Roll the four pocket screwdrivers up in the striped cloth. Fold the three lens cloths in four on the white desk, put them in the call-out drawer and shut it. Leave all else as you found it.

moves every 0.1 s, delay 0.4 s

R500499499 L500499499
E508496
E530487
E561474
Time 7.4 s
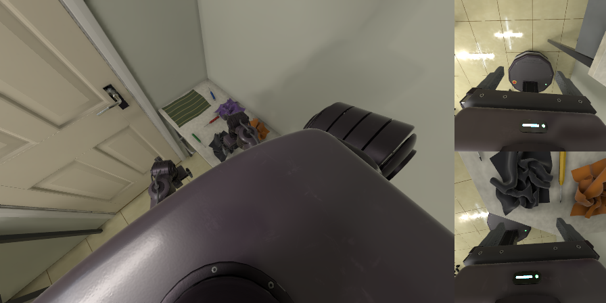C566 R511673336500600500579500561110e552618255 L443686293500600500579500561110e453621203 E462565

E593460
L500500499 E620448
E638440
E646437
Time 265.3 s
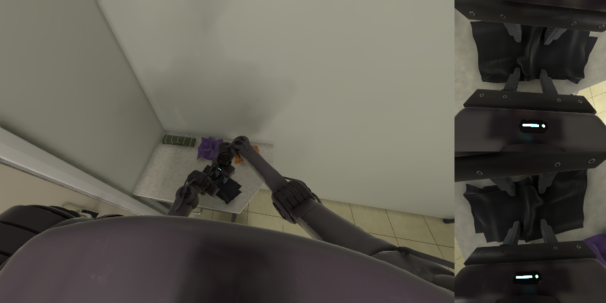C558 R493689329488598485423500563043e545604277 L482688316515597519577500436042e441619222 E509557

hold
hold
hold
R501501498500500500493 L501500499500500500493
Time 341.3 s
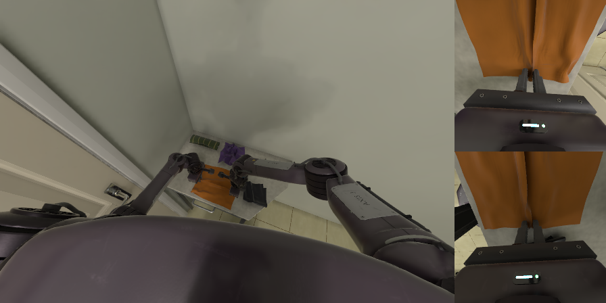C558 R512708318499600501533499594011e565592289 L461708336500600500467500406011e427619264 E509557

R501500500500500500495
hold
hold
L500500498499500500490
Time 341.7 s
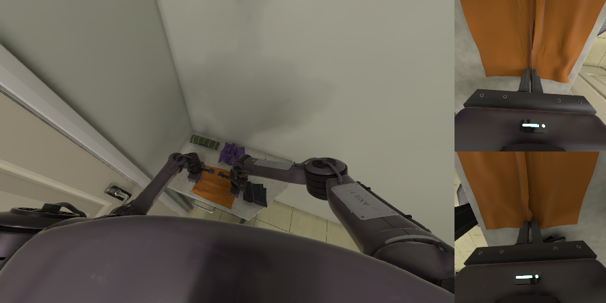C558 R513708318499600501533499594006e565592288 L461708336500600500467500406003e427619264 E509557

hold
hold
hold
hold
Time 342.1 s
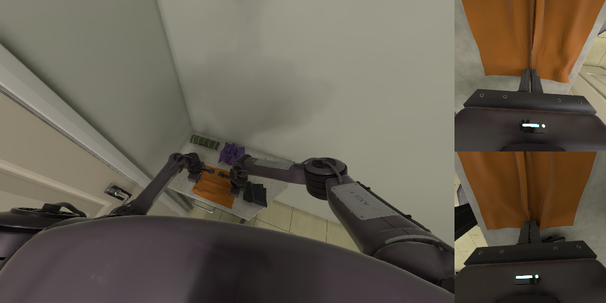C558 R513708318499600501533500594002e565592289 L461708336500600500467500406003e427619264 E509557

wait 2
R500497499500500502500 L500497499
R500490498501500504500 L500491499500500499500
R501485498502500505500 L501486499500500498500
R501484499502500506500 L501484499499500498500
R501484499502500506500 L501484498499500498500
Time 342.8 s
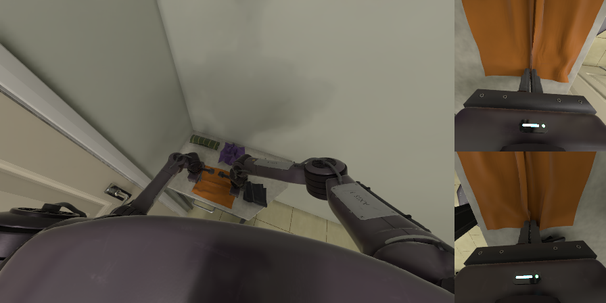C558 R513708318499600501533500594002e565592288 L461708336500600500467500406003e428619264 E509557

R500485499502500506500 L501484499499500498500
R500481501505501503500 L502480504502501497500
R501472505509503499500 L504472512508504496500e501501495
R501467507512505496500 L504467516512505495500e496501493
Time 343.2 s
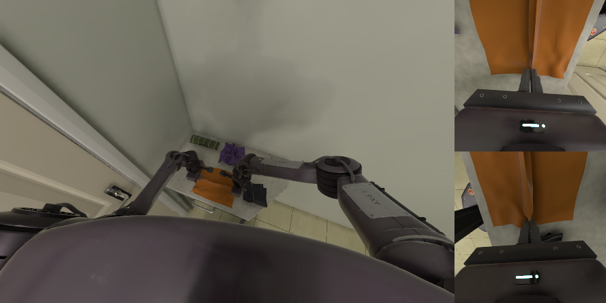C558 R513702318492600503533500594002e573590288 L460703336502600499467500406003e429619262 E509557

R501466507512506495500 L504466517513505495500e494500495
R500474506510505496500 L503473514510504496500
R500488503 L502488506
L501497501501501500500
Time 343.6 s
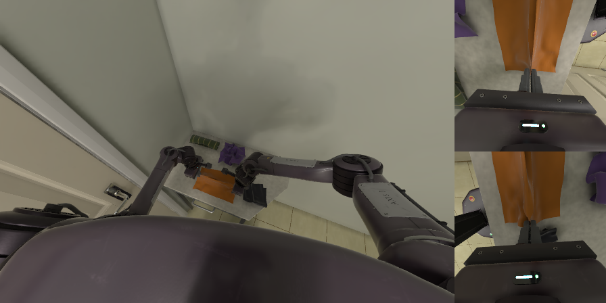C558 R512693319488599511535493593002e581586288 L461693338507600504464506407003e430620260 E509557

R501500500 L501499500
hold
hold
hold
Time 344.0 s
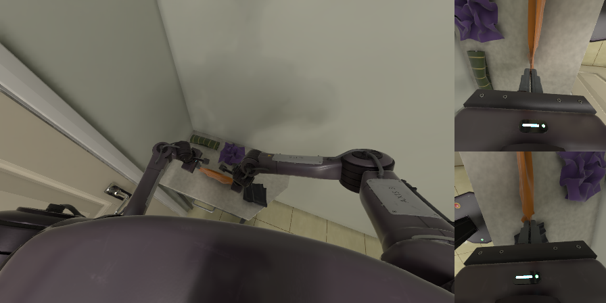C558 R513683322494597525540479589002e584583289 L462683344513598516460520411003e428620258 E509557

R500500497
L499500499
hold
L500499499
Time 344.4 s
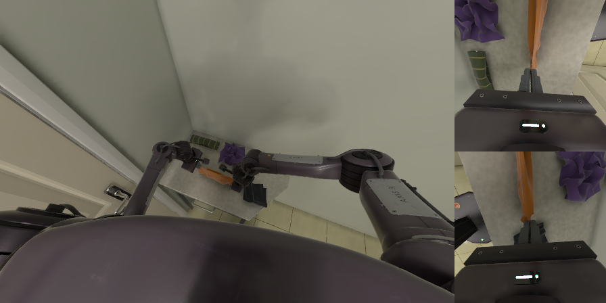C558 R512683322494597525540479589002e583582289 L462683344513598516460520411003e428620258 E509557

hold
hold
hold
hold
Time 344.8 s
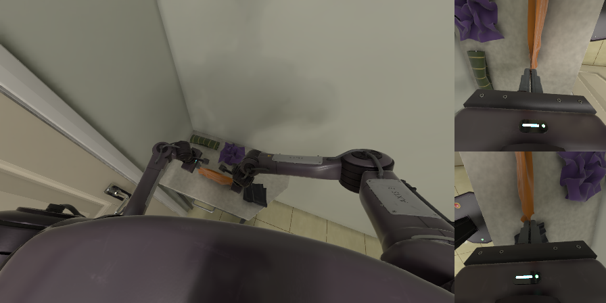C558 R512683321494597525540479589002e584583289 L462683344513598516460520411003e427620258 E509557

hold
hold
hold
hold
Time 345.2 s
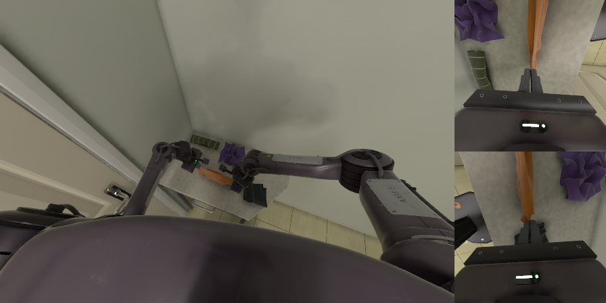C558 R512683321494597525540479589002e583583289 L462683344513598516460520411003e427620258 E509557

hold
R502497503506502497500 L504497507506502497500
R504494507511504495500 L507494515511505494500
R503493508512505494500e490500504 L507493518512506494500
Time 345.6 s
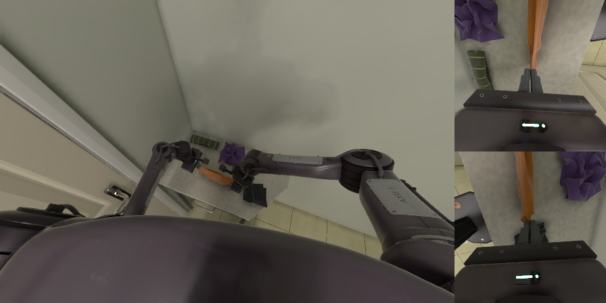C558 R512683321494597525540479589002e584583289 L462683344513598516460520411003e428620258 E509557

R503494508512505493500e487501504 L507493518512505494500
R505494509512505493500e487504502 L507494518513505493500
R504494507512505494500e489505501 L508494516512505494500
R503496504 L505495509508503497500
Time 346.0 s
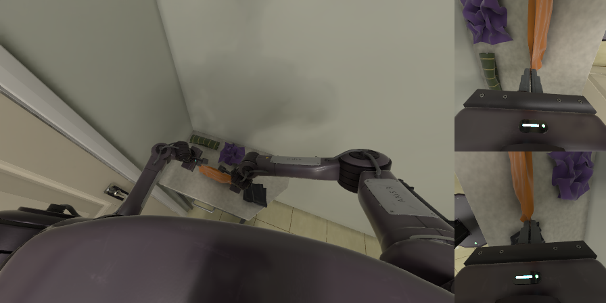C558 R513681324500594535543468585002e582583289 L464682349519595525457531415003e424619257 E509557

R502498500503501499500 L502497502503501499500
hold
hold
hold
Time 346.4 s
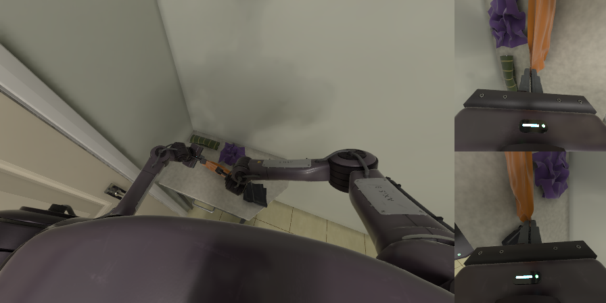C558 R515679327511586550544451575002e578585290 L467679356530587539455549425003e419618256 E509557

hold
hold
hold
hold
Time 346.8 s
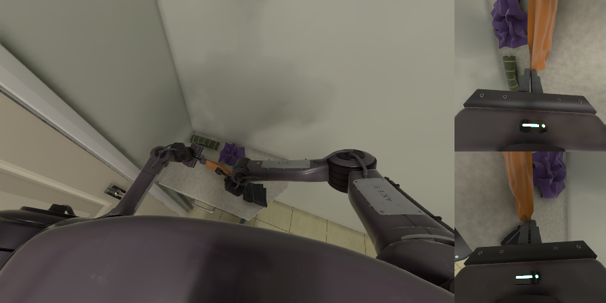C558 R515679328512585551545450574002e577585290 L467679357530587540455550426003e418617255 E509557

hold
hold
hold
hold
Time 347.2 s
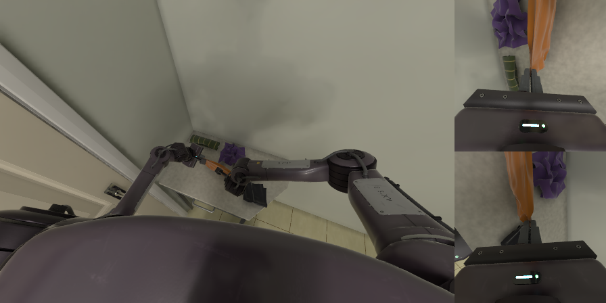C558 R515679328512585551545450574002e577585290 L467679357530587540455550426003e419617255 E509557

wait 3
R501506498502501498500 L500506498502500499500
R500513497504501497500 L499513497504500497500
R499515496505500497500 L498515496506500497500
R498513495505499498500 L497513496506500497500
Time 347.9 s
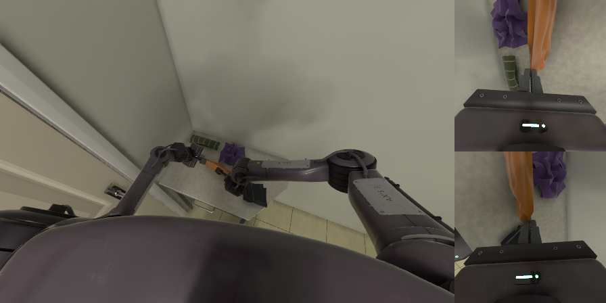C558 R515679328512585551545450574002e577585290 L467679357530587540455550426003e419617255 E509557

R495510488503500499500 L495510489
R492507482 L492506483
R489506479500500500500 L489505480
R489506479 L488506480
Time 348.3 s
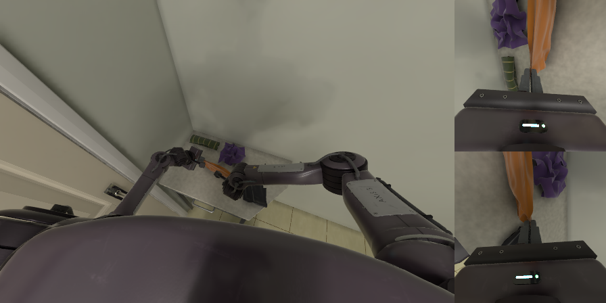C558 R515684327515582555543445571002e573587290 L467684356533584544456555429003e417617252 E509557

R490509481e487509496 L489509481e496498485
R490513482 L490512482
R491515482 L491514483
R491515482 L491515483
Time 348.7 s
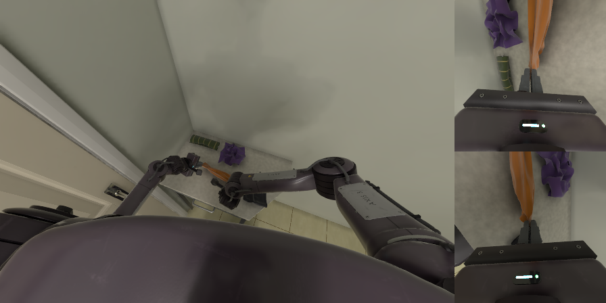C558 R511688321516581557543443570002e570591288 L463688350535582546457557430003e414616246 E509557

R492516484 L492516484
R494517486 L492518486
R494518487 L493518487
R494517488 L494517488
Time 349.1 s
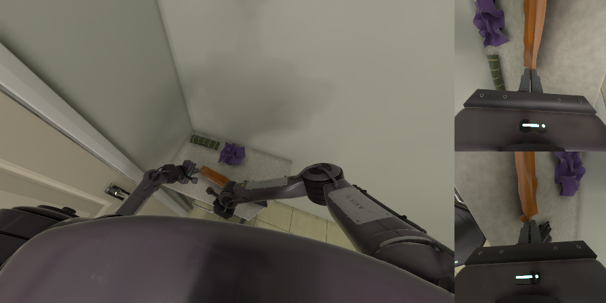C558 R506693313516581557542442570002e564596286 L459693342535582546457557430003e412615240 E509557

R497510492 L496510493
R500503497 L499503497
hold
hold
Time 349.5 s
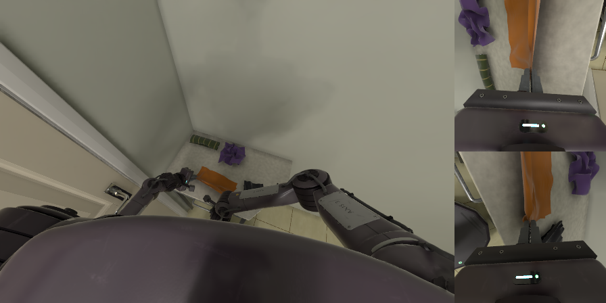C558 R503701307516581557542442570002e558599283 L455701336535582546457557430003e411614237 E509557

hold
R500499498500500500510 L500498499500499500510
R500499498500500500516 L500498498500500500515
R500499497
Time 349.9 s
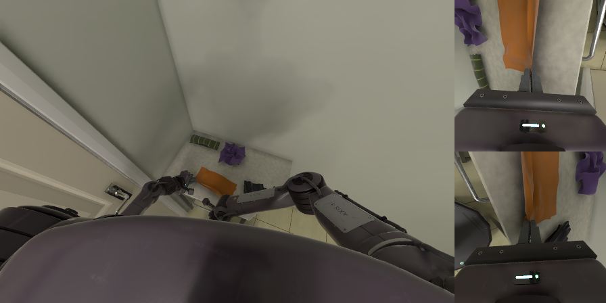C558 R502704306516581557542443570002e556601282 L454704334535582546457557430003e411614236 E509557

L500499498
R500499498 L499499498
R499499497 L499499496
R497498492499500501500 L497498492499500501500
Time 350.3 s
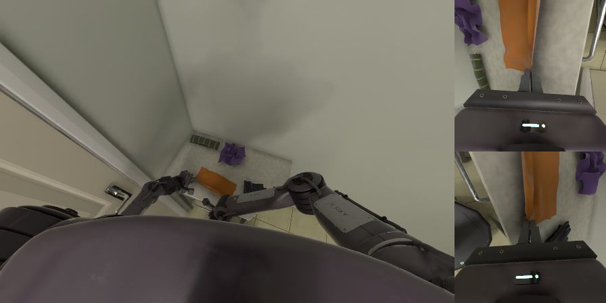C558 R501704305516581557542443570002e556601282 L454704334534582546457557430003e411614236 E509557

R494497488498500501500 L495497488498500502500
R493497487497500502500 L494497487497500502500
R493496487497500502509e500501500 L494496487497500502510
R497493492494500504500e508497503 L496492492494500504500
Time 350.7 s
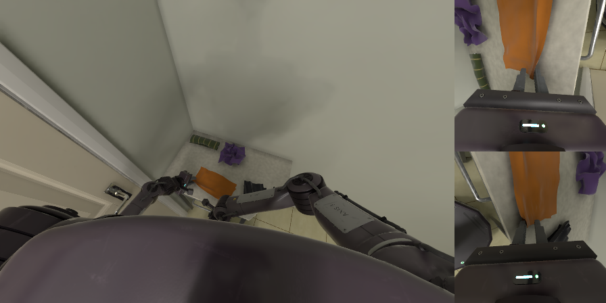C558 R501704305516581557542443570018e556601282 L453704334535582546457557430018e410613236 E509557

R499489497490500506518e518493506 L500488497490500506518e501502510
R502486501488500507500e522491507 L502486500488500507500e504505516
R502486500488500507527 L502486500488500507527
R501486499489500507500 L501485499488500507500
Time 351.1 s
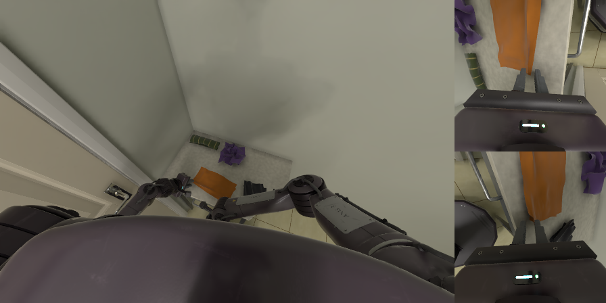C558 R498703300514584553544447572018e557602281 L450703329532585542456553428018e408611233 E509557

R500486498489500507500 L500486498489500507500
R500491499493500504500 L499491499494500504500
L500496499
L500499498499500500500
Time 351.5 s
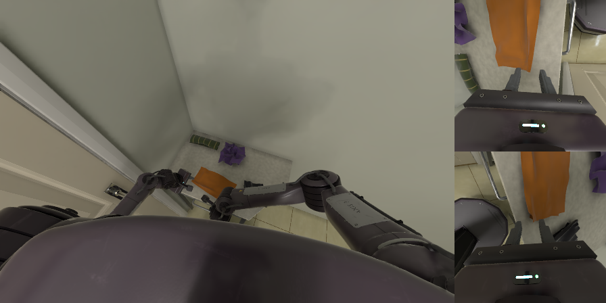C558 R498697299505592538548464580043e566599283 L450697328523593528451536420045e408613238 E509557

hold
R501499499
hold
hold
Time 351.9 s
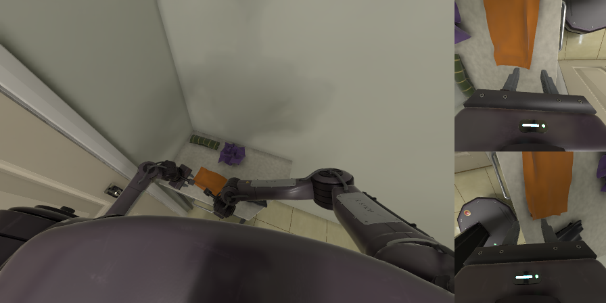C558 R498694299499596528550476583045e570597283 L450693328517597518450524417045e410614243 E509557

R501499500 L502499500
R501499500 L502499500
hold
hold
R502499508498493501504 L504499498498493501504
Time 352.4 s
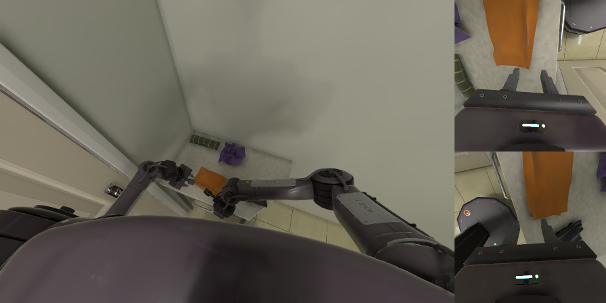C558 R498694299499596528550476583045e571597283 L450693328517597517450524417045e411614244 E509557

R503500516495487501508 L507499497495487501508
R504500519493485501500 L508499497494485501500
R504500518493484501511 L507500497493484502511
R504499518494484501500 L507499497493484502500
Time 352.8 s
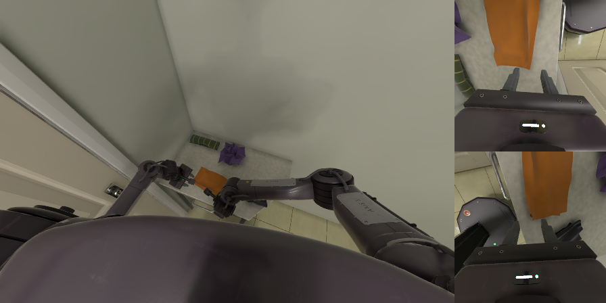C558 R498693299499596528549476584045e571597283 L450693328517597517451523416045e411614244 E509557

R503499518494484501504 L507499496494484501504
R503499517494484501500e493487510 L507499496494484501500e525507503
R503499517494485501504e491487510 L507499496494485501504e527507504
R504499518494485501500 L508499497494485501500
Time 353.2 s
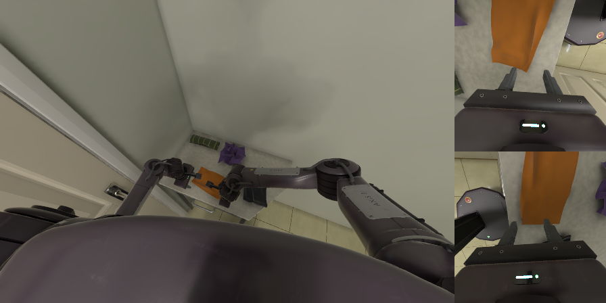C558 R499694308492598517528485595056e572591288 L453693327511599511472514405056e418618245 E509557

R504499518494485501500 L507500497494484501500
R500499515496485501500 L509500496497484500500
R497500513499485500500 L510501494499484499500
R496501510500485500500 L509501493500483499500
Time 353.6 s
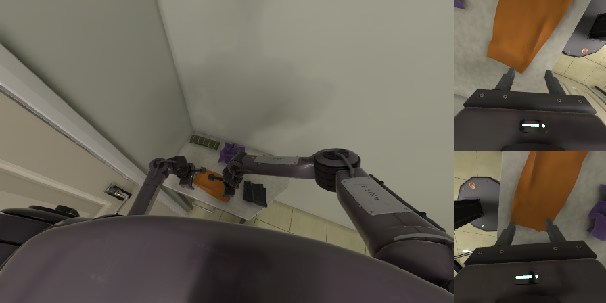C558 R500694316488599505504495600064e570586292 L456694326508600504495504400064e428621246 E509557

R495501510500485500500 L510501494501483499500
R496502512500485500500 L511502494501484499500
R496502512500485500500 L510501495501484498500
R496502512500486500500 L510502495501483498500
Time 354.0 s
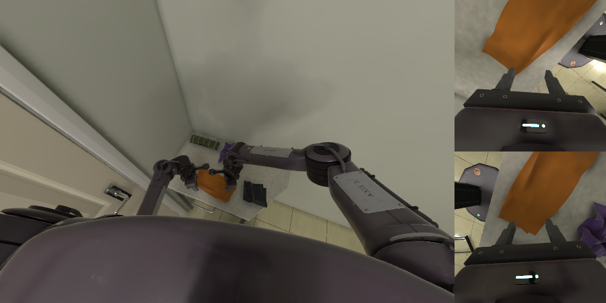C558 R499694323487599497481500598064e563583294 L460694324508600501520499402064e435622244 E509557

R496501512501486500500 L510502495501483499500
R497501511501485500500 L510501494501484499500
R497501510500486500500 L509501494501485498500
R498500506500492500500 L506500496501491499500
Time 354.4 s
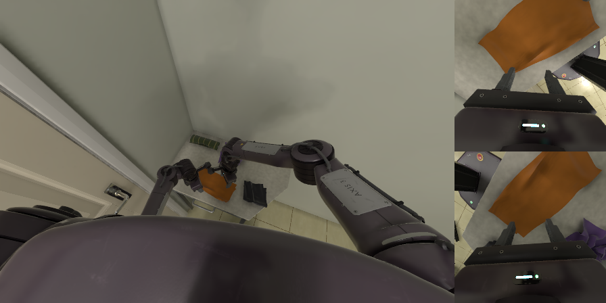C558 R497695329488599494459501591064e554582295 L464695322510599505545500411064e436622239 E509557

L502499498501497500500
L501500499
hold
hold
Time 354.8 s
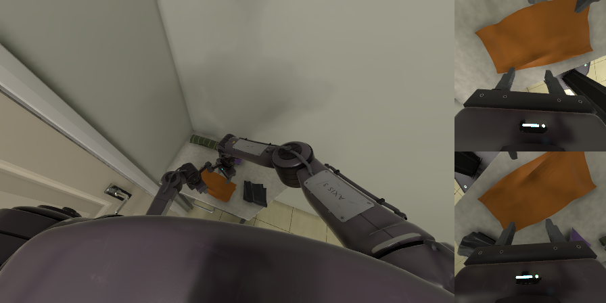C558 R496696334489599492441500581064e542582294 L468696320511599508564499423064e435622235 E509557

hold
R500499497
L500499499
R501498497 L500499499
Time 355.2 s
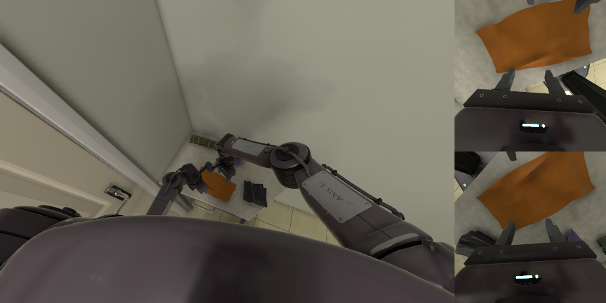C558 R496696334489599492440500580064e541582293 L468696320510599509565500424064e435621234 E509557

hold
hold
hold
hold
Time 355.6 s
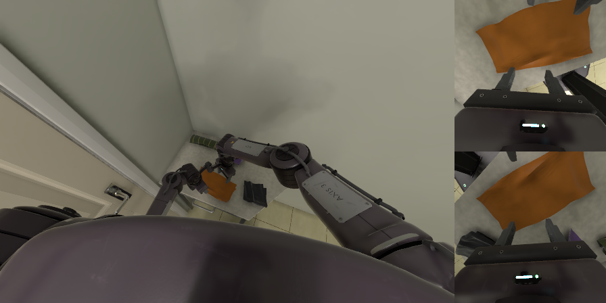C558 R495696334489599492441500580064e541582293 L468696320511599509565500424064e435621234 E509557

Re502500502 Le504504500
Re505501505 L501498499e507509499
R502498499e508503506 Le508512498
Re509505506 Le510515498
Re510506507 Le513518498
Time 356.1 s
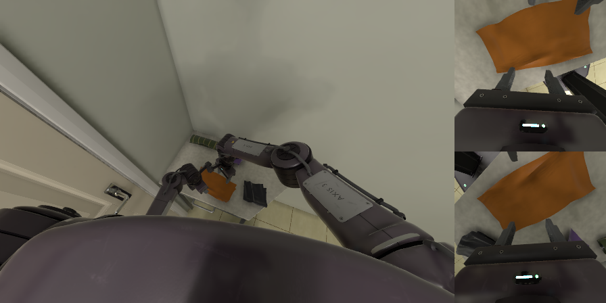C558 R495696334489599492441500580064e542582293 L468696320511599509565500424064e435621234 E509557

Re510507506 Le515519498
Re509507506 Le517520498
Re509508505 Le518520499
Re508508505 Le519519500
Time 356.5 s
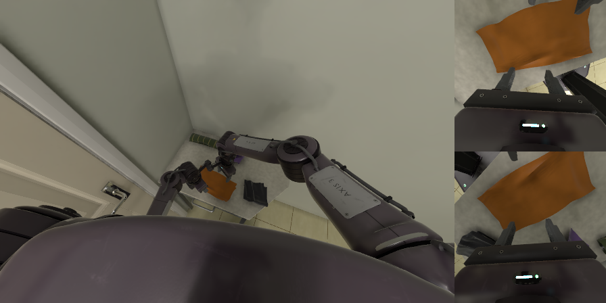C558 R496691334489599492441500580064e546578296 L468691320511599509565500424064e438622232 E509557

Re506507504 Le518517500
Re505507503 L500500499e515515501
Re503506502 Le512512502
R501500499e502505501 Le509509502
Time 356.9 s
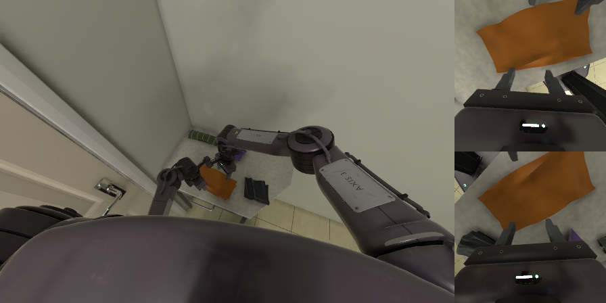C558 R495683334489599492441500580064e551573299 L468683320511599509565500424064e445622230 E509557

L501500499
hold
hold
hold
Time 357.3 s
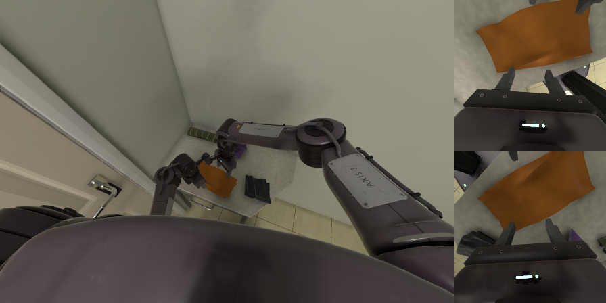C558 R495675334489599492441500580064e554568300 L467676320511599509565500424064e451621230 E509557

hold
hold
R503500499 L502499500 B500500502
R506500499500501500500 L505499500500501500500 B500500506
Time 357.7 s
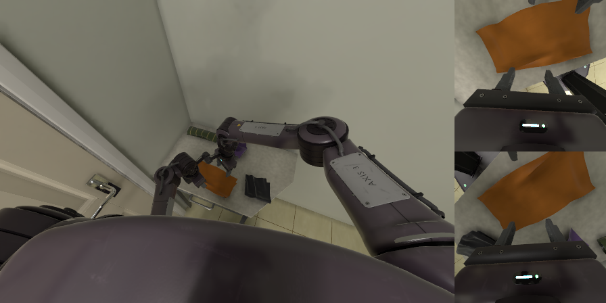C558 R495675334489599492441500580064e554568300 L468675320511599509565500424064e452621230 E509557

R509499499500502500500 L508499501500502500500 B500500511
R512499499500503500500 L511499502500503500500 B500500514
R514499499500503500500 L513500502500504500500 B500500517
R516499498500504500500 L514500502500504500500 B500500519
R516499498501504500500 L514499503500504500500 B500500520
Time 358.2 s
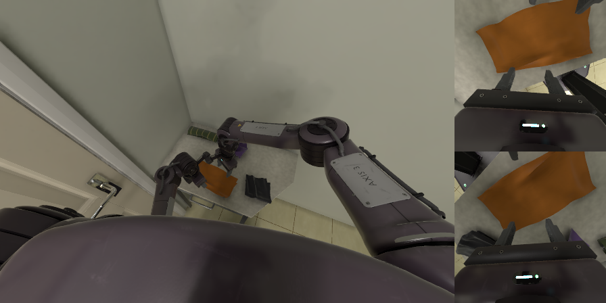C558 R497675334489599492441500581064e555568300 L468675321511599509564500424064e452621230 E509557

R515499498501504500500 L514499502500503500500 B500500519
R514499498500503500500 L513499501500503500500 B500500517
R512500498500503500500 L510500501500503500500 B500500514
R509500498 L507500501 B500500510
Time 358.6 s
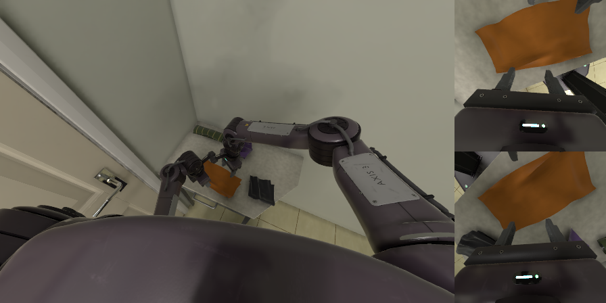C558 R502675334489599492445501584064e561568300 L474675322511599508560500420064e451622232 E509557

R505500498 L504499500501501500500 B500500506
R502499499
L501499499
hold
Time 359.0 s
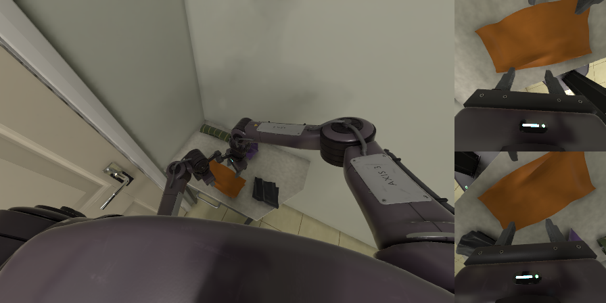C558 R508675334489599494450500586064e567568300 L479675323511599507556500417064e451622235 E509557

hold
hold
R495501501500494500500 L503501498500495500500
R490503503500488500500 L507503496501490499500
